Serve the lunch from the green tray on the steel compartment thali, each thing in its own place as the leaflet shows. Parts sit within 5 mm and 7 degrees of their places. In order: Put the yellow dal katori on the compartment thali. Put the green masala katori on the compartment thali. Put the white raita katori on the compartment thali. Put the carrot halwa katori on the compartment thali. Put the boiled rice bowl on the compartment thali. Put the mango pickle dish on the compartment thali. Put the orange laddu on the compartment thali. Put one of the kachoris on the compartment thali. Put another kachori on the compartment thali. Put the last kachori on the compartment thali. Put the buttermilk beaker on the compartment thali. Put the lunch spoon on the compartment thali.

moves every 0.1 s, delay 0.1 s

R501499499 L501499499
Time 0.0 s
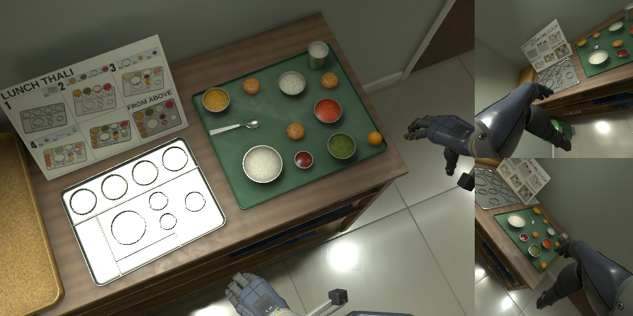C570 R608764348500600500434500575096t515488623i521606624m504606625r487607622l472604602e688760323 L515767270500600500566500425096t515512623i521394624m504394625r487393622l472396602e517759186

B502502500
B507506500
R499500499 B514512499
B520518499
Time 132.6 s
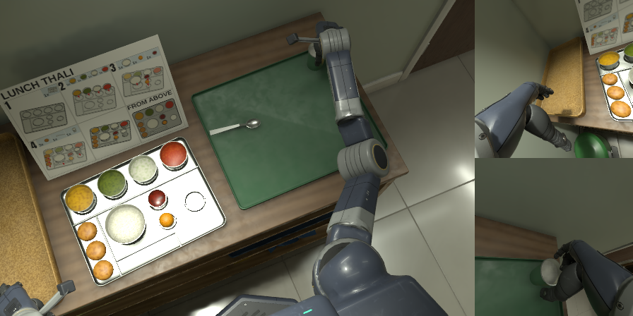C570 R561819448500600500511500599047t515504624i515589626m506544574r490540566l479539560e574774345 L391792270500600500580500440096t515512623i521394624m504394625r487393622l472396602e412787190

hold
hold
Rt500504500i500497500
Rt500512500i500489500
R500499498i500489500
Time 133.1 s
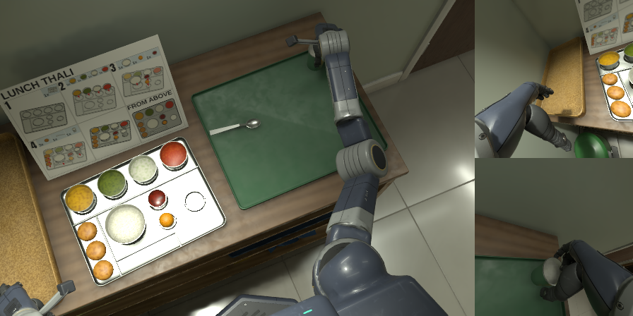C570 R560822448500600500511500599047t515505624i515589626m506544574r490540566l479539560e573774345 L391792270500600500580500440096t515512623i521394624m504394625r487393622l472396602e412787190

Rt500511500i500489500
Rt500498500i500499500
Rt501504499i501493499m500500499r500500499l500501499
Rt501511498i502487498m500500497r500500497l500500497
Rt501517498i502483498l501500497
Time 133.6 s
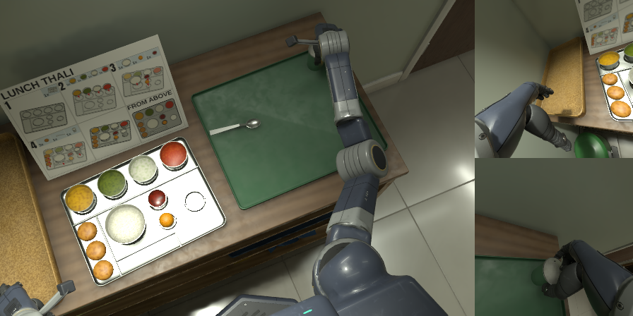C570 R560822448500600500511500599035t515512625i515580626m506544574r490540566l479539560e573774345 L391792270500600500580500440096t515512623i521394624m504394625r487393622l472396602e412787190

Ri501485498m500500497r500500497l501500497
R500497499t500519497i501482497m500500497r500500497l501501497
R500494499m500500497
R499485497t501519497m500500497r500500497l500500498
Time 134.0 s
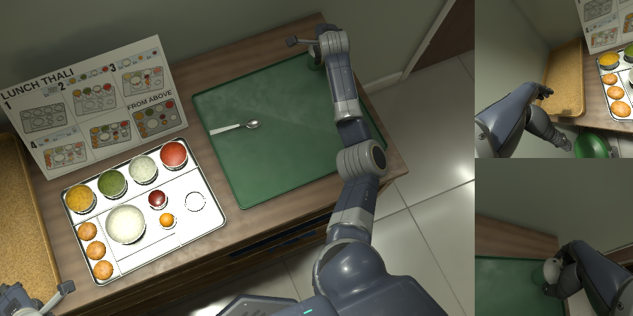C570 R560822448500600500511500599032t515514624i515578625m506544570r490540562l479539556e573774345 L391792270500600500580500440096t515512623i521394624m504394625r487393622l472396602e412787190

R496478493m500500497r500500497l500500498
R486479481500498500500
R476486467500496500500t501518498m500500497r500501497l500501498e516517487
R470493460500495500500e515522484
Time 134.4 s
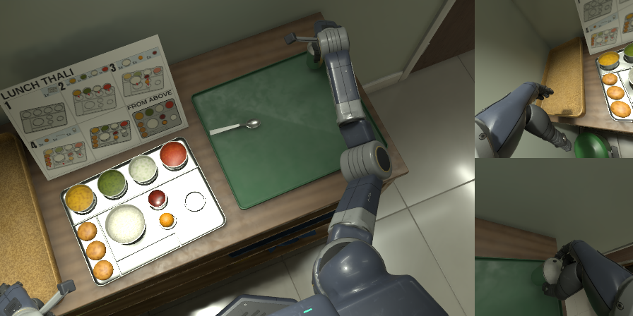C570 R557815444500600500510500600032t515514624i515578625m506544567r490540559l479540553e576776343 L391792270500600500580500440096t515512623i521394624m504394625r487393622l472396602e412787190

R467498457500494500500e509523484
R466500456499494500500m500501498r500501499l500501499e505521485
R466500456499494500500e502518487
R466500457499494500500e500516488
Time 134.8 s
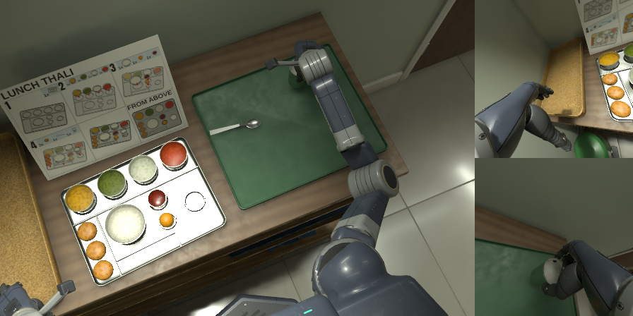C570 R543813427500600501502499600032t515514624i515578625m506544564r490541557l479541552e582786335 L391792270500600500580500440096t515512623i521394624m504394625r487393622l472396602e412787190

R466499457499494500500r499501499e498514490
R467499456499495500500e496513491
R467500456499495500500e494513492
R466500457500494500500e492511494
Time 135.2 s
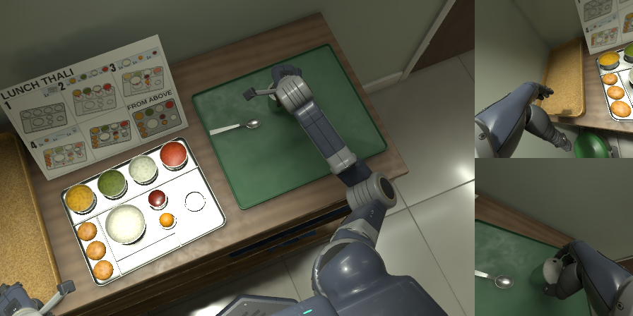C570 R528813408500600500493500600033t515514625i515578625m506545563r490542556l478541551e581793330 L391792270500600500580500440096t515512623i521394624m504394625r487393622l472396602e412787190

R466500457500494500500e491510496
R466499457499494500500e489508498
R467499457499494500500e487507499
R467499457499495500500e486506500
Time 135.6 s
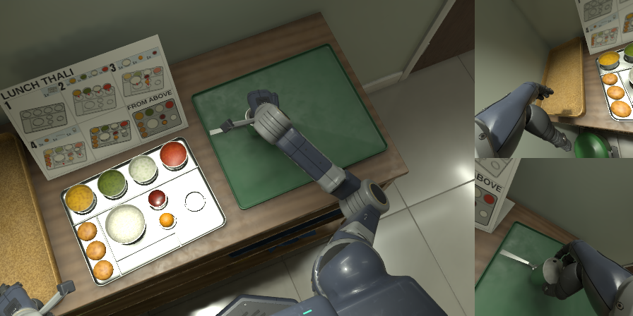C570 R513814389500600501485499599033t515514625i515578625m506545563r490542556l478541551e578798327 L391792270500600500580500440096t515512623i521394624m504394625r487393622l472396602e412787190

R467500457499495500500e484505502
R467499458500494500500e482504503
R467499458500494500500e480503504
R467499457499494500500e477501505
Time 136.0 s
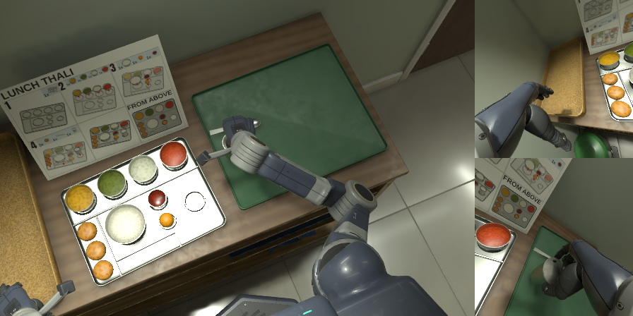C570 R497814371500600501477499597033t515514625i515578625m506545563r490542556l478541551e571800328 L391792270500600500580500440096t515512623i521394624m504394625r487393622l472396602e412787190

R468499457499495500500e474500506
R468500458500495500500e472500506
R469499460500494500500e471499505
R475500467500495500500e475498503
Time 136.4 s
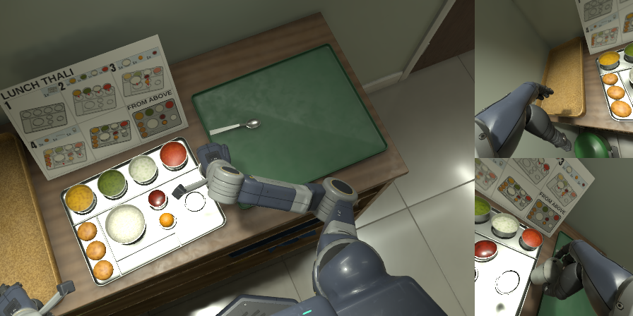C570 R482814352500600500469500595033t515514625i515578625m506545563r490542556l478541551e559801330 L391792270500600500580500440096t515512623i521394624m504394625r487393622l472396602e412787190

R482502476500497500500
R490507485
R496510493
R500507498
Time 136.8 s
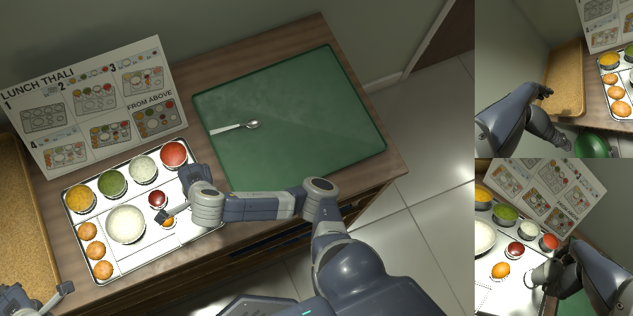C570 R473816341501600500464500593033t515514625i515578625m506545563r490542556l478541551e551801330 L391792270500600500580500440096t515512623i521394624m504394625r487393622l472396602e412787190

hold
hold
hold
hold
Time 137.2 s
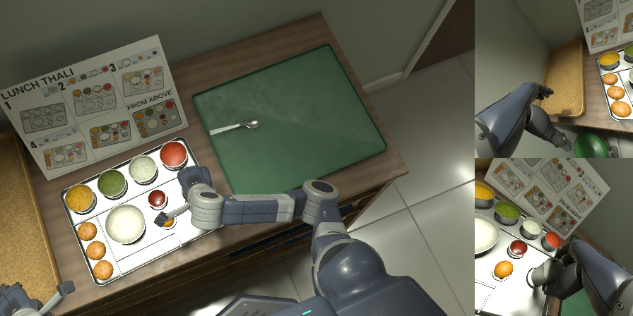C570 R473818341500600500464500593033t515514625i515578625m506545563r490542556l478541551e551802329 L391792270500600500580500440096t515512623i521394624m504394625r487393622l472396602e412787190

hold
hold
R502499500
hold
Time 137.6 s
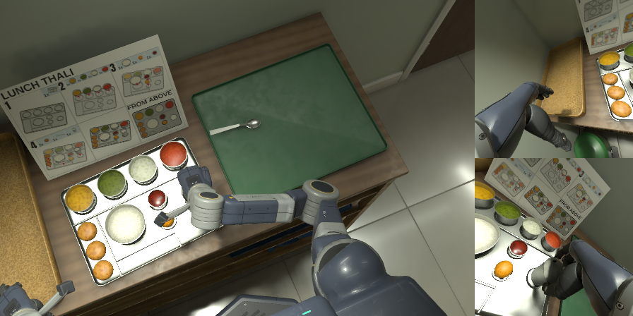C570 R473818341500600500464500593033t515514625i515578625m506545563r490542556l478541551e551802329 L391792270500600500580500440096t515512623i521394624m504394625r487393622l472396602e412787190

hold
hold
R501502499
R500506499
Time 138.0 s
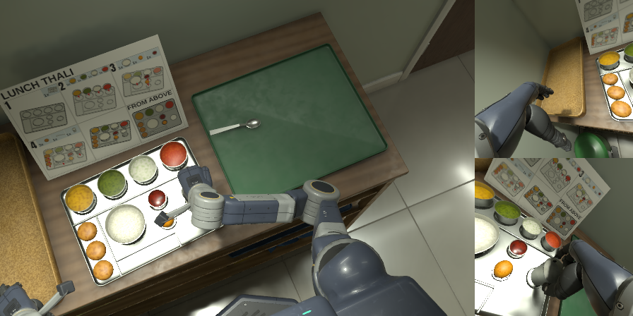C570 R473818341500600500464500593033t515514625i515578625m506545563r490542556l478541551e552802329 L391792270500600500580500440096t515512623i521394624m504394625r487393622l472396602e412787190

R500507499
R501507499t500514498i501486498
Rt500505500i500495500
R501501500t500499500i500501500
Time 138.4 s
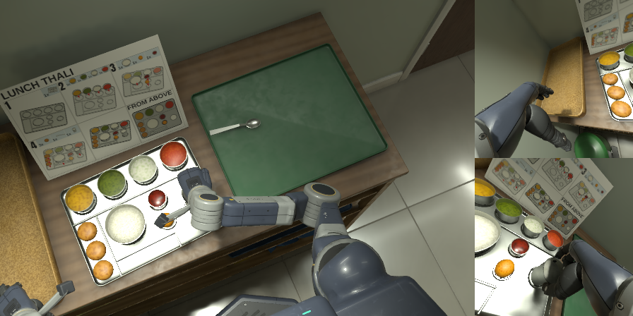C570 R473821341500600500464500593033t515514625i515578625m506545563r490542556l478541551e553803327 L391792270500600500580500440096t515512623i521394624m504394625r487393622l472396602e412787190

Rt500498500i500502500
Rt500497500i500503500
Rt500496500i500504500
Rt500494500i500507500m500499505r500500503l500500503
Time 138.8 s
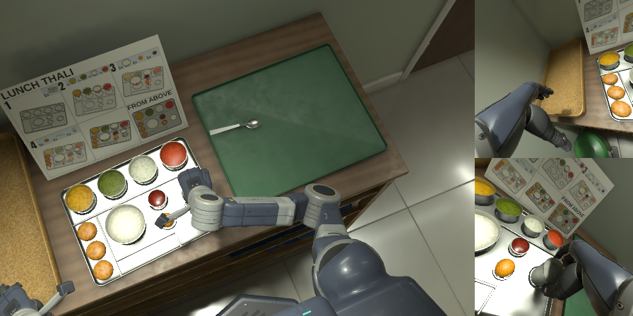C570 R473822341500600500464500593037t515511625i514581626m506545563r490542556l478541551e553803327 L391792270500600500580500440096t515512623i521394624m504394625r487393622l472396602e412787190

Rt500496500m500498507r500499504l500499503
Ri501503500m500498508r500498507l501498506
Rm500500506r500500504l500499503
R501498499m500501504r500500503l500500503
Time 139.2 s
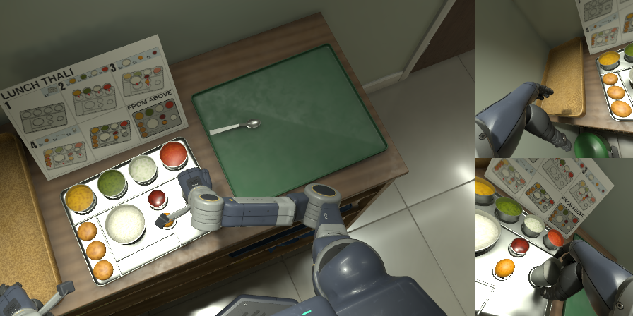C570 R473822341500600500464500593044t515506625i515587626m506543571r490541562l478540556e553803327 L391792270500600500580500440096t515512623i521394624m504394625r487393622l472396602e412787190

R501491499r500500502l500500502
R501484500r500500502
R501476500m500500501r500500502e491488512
R501470499l501500501e488485515
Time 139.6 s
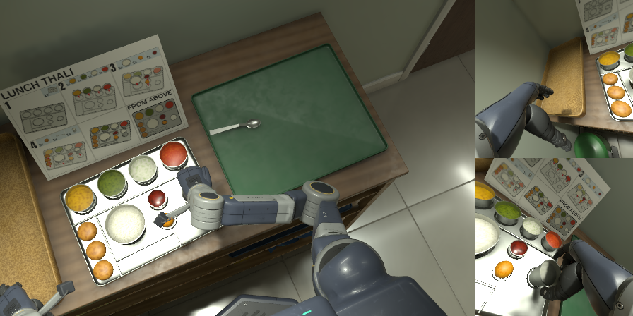C570 R473817341500600500464500593044t515506625i515587626m506544573r490541564l478540558e551802329 L391792270500600500580500440096t515512623i521394624m504394625r487393622l472396602e412787190

R501473499r500499501e489487512
R501481499
R501490500r500499501l500499501
hold
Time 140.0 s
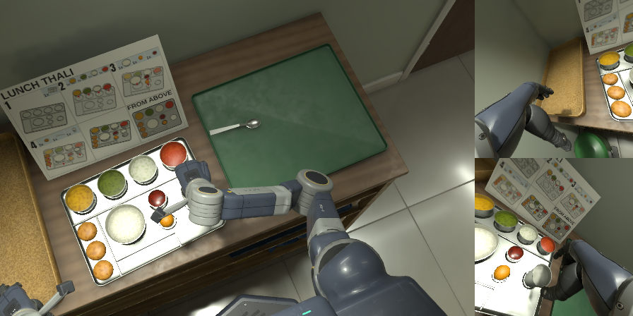C570 R473807341500600500464500593044t515506625i515587626m506544574r490540566l479540559e547796334 L391792270500600500580500440096t515512623i521394624m504394625r487393622l472396602e412787190

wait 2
Ri500501500
Rt500496500i500506500
Rt500489500i500512500
Rt500484499i500515499
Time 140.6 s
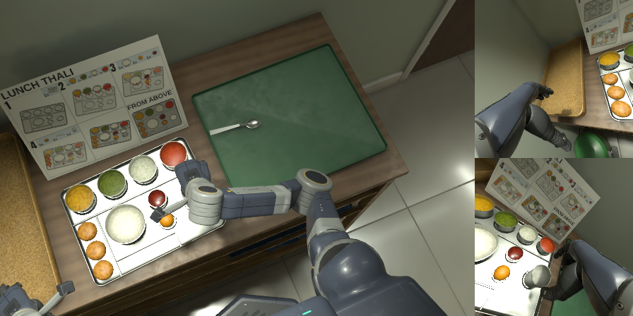C570 R473806341500600500464500593048t515504625i515591626m506544574r490540566l478539560e546796334 L391792270500600500580500440096t515512623i521394624m504394625r487393622l472396602e412787190

Rt500486498i500512498
hold
hold
hold
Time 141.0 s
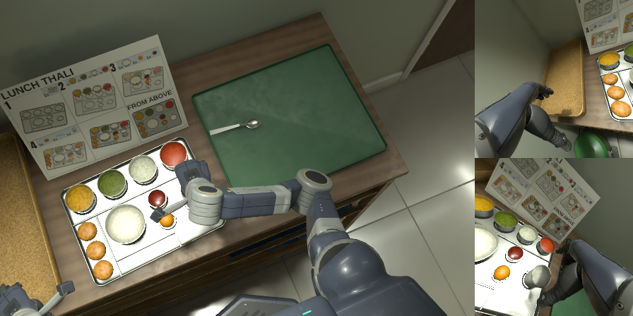C570 R473806341500600500464500593071t515488623i515605624m506544574r490540566l478539560e546796334 L391792270500600500580500440096t515512623i521394624m504394625r487393622l472396602e412787190

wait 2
R504495506t500510501i500496501
R507493514500501499500t500516501i500489502
R513503528501502498500t500516497i500488501
R518515540501503498500t500513491i500487495
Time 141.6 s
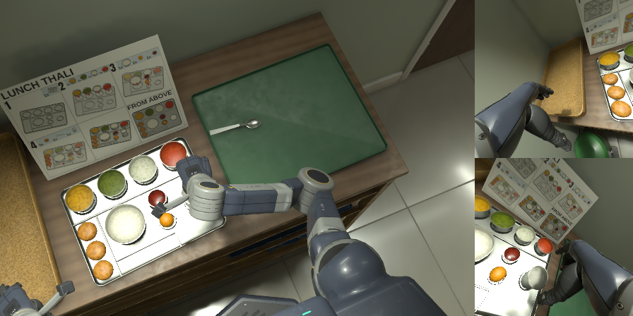C570 R474805344501600500464500593060t515497624i515600625m506544574r490540566l478539560e547795335 L391792269500600500580500440096t515512623i521394624m504394625r487393622l472396602e412787190

R520521545501503497500t501513484i500489491e527504498
R520522546501503497500t501510486i501487483e523501499
R520521546502504497500t501512491i501489487e519501498
R519521545502504497500t501511497i501490492e515500498
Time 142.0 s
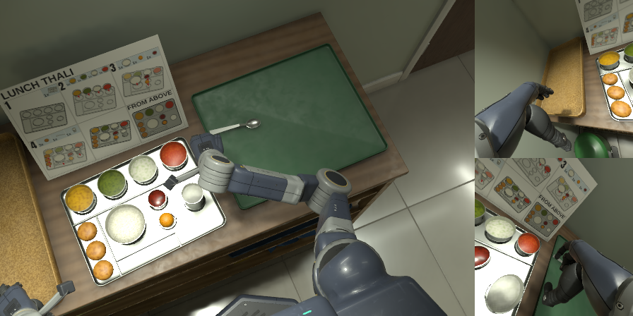C570 R482813363506600501469501595033t516514610i516582616m506544574r490540566l478539560e558797334 L391792270500600500580500440096t515512623i521394624m504394625r487393622l472396602e412787190

R519521544501504497500t501510499i501490498e512499499
R519520544502504497500t501507500e509498500
R518519543502503498500t499498499i500498499m500500499r500500499l501500499e506497501
R516519537502503498500t499495500i500497500m499500500r500501500l501500500e503497502
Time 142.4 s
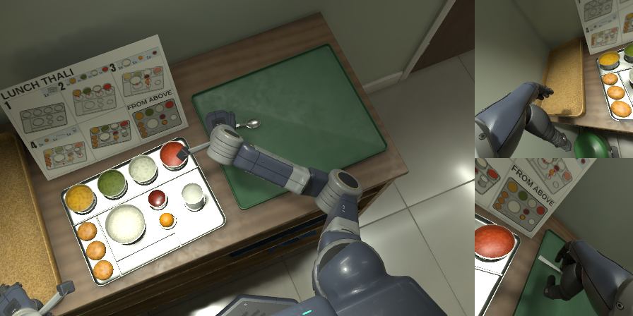C570 R491823383511599502475501597015t517526607i517569608m506544574r490540566l478539560e564796333 L391792270500600500580500440096t515512623i521394624m504394625r487393622l472396602e412787190

R511518524t500499500i501496500m500500501
R505516511501501499500t501503500m500500501
R502510503i500498500
R500503500t500501499i500499499
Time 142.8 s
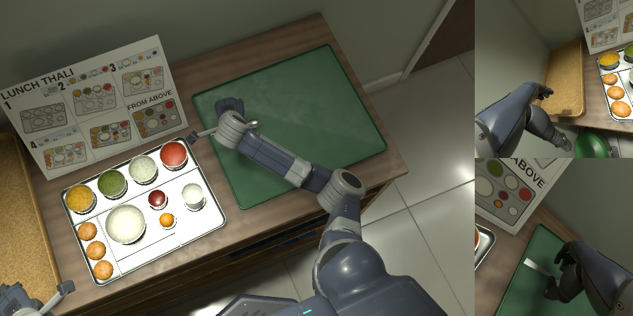C570 R496831395514599503478500597015t517525607i518566608m506543575r490541566l479539560e565796333 L391792270500600500580500440096t515512623i521394624m504394625r487393622l472396602e412787190

Rt500504498i500495498m500500498r500500498l500501498
Rt500499500i500499500m500500499r500499500l500501500
Rt500503499i500496499m500500499r500500499l500500499
Rt500501501i499502501m500500501r500500501l500500501
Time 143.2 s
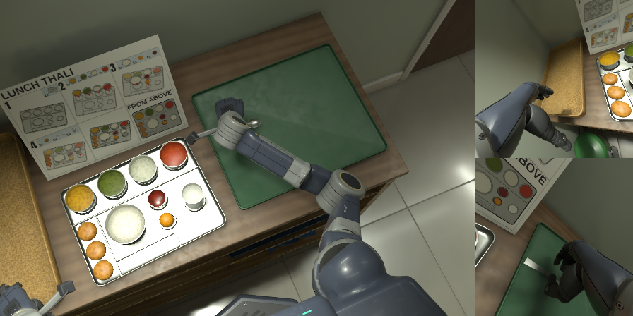C570 R496832395514599503478500598011t517527606i518563607m506543573r490540566l479540559e565796333 L391792270500600500580500440096t515512623i521394624m504394625r487393622l472396602e412787190

R500499499i500502501
Rl500500501
R500499499
hold
hold
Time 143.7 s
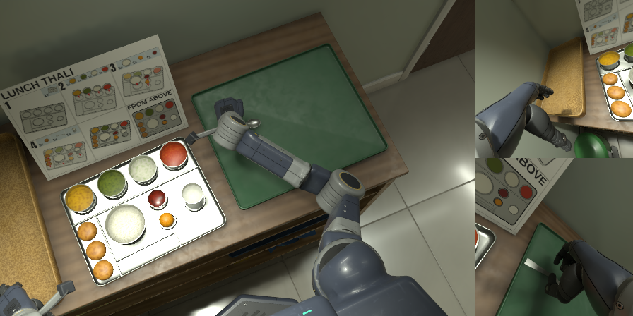C570 R496832395514599503478500598010t517529606i518565608m506543574r490540566l478539560e564796333 L391792270500600500580500440096t515512623i521394624m504394625r487393622l472396602e412787190

hold
R501508499
R501516499500499500500
R501518499
R501516500
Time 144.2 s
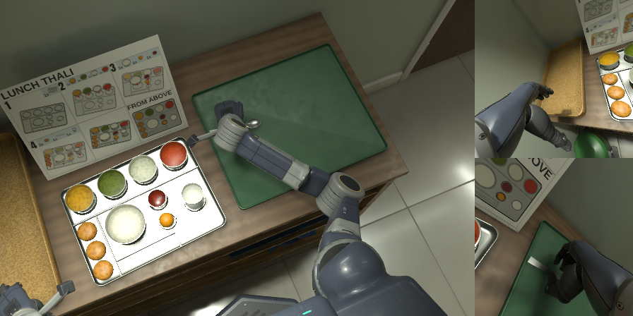C570 R496837395514599503477500597010t517529606i518565608m506543574r490540566l478539560e564798332 L391792270500600500580500440096t515512623i521394624m504394625r487393622l472396602e412787190

R501510499
hold
hold
Rt500504500i500496500
Rt500505500i500495500
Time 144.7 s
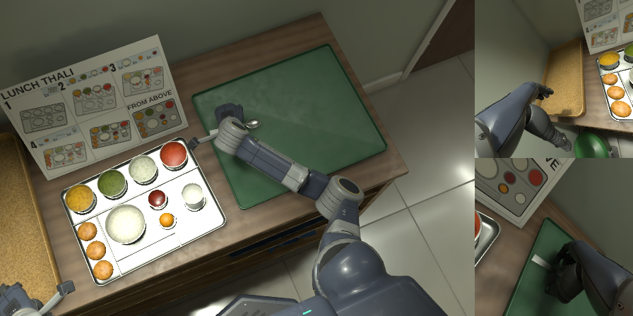C570 R496840395514599503477500597010t517529606i518565608m506543574r490540566l478539560e564799330 L391792270500600500580500440096t515512623i521394624m504394625r487393622l472396602e412787190

Ri500495500
Ri500495500
Ri501495500
Rt500501500i501495500
